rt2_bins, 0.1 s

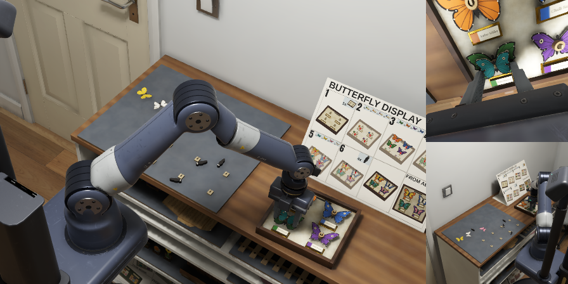R 395 -396 49, -4 1 -100, 4 -100 -1, 47. Base. Camera -619 -777 1443, 59 37 -72, 55 -83 3

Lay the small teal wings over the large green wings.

0 128 128 128 128 128 128 151 128 128 128
